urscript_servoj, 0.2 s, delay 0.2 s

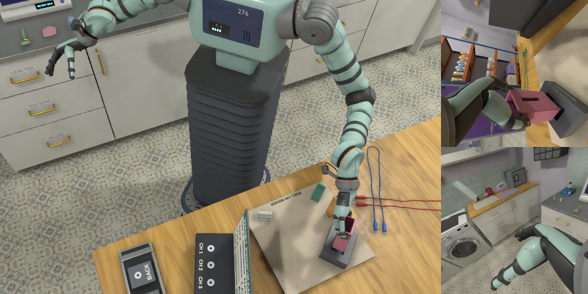R joints 17 56 3 140 134 159 -107, 404 -388 1259, 81 10 -58, -8 -96 -28, 81, tips 13 -10 103, 18 89 104, 3 90 105. L joints -6 39 9 108 35 -70 13, 405 504 1016, 11 48 -87, -99 8 -8, 52, tips 12 -10 105, 18 -75 107, 4 -75 105. Torso joints 436. Base. Camera 986 329 2040, -55 -21 -81, -38 92 2
servoj([0.2907, 0.9793, 0.0529, 2.4432, 2.3339, 2.7775, -1.8631]) # right
rq_move(0) # right
set_thumb([0.013, -0.010, 0.103]) # right
set_index([0.018, 0.089, 0.104]) # right
set_middle([0.003, 0.090, 0.105]) # right
servoj([-0.1132, 0.6873, 0.1506, 1.8796, 0.6163, -1.2214, 0.2226]) # left
rq_move(89) # left
set_thumb([0.012, -0.010, 0.105]) # left
set_index([0.018, -0.075, 0.107]) # left
set_middle([0.004, -0.075, 0.105]) # left
set_torso([0.436])
set_base([0.000, 0.000, 0.0000])

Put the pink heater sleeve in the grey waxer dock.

servoj([0.2899, 0.9787, 0.0540, 2.4434, 2.3342, 2.7768, -1.8633]) # right
servoj([-0.1171, 0.6761, 0.1398, 1.8739, 0.5730, -1.1998, 0.2182]) # left
rq_move(135) # left
set_thumb([0.012, -0.037, 0.099]) # left
set_index([0.018, -0.067, 0.107]) # left
set_middle([0.004, -0.059, 0.103]) # left
set_base([0.000, 0.000, -0.0003])
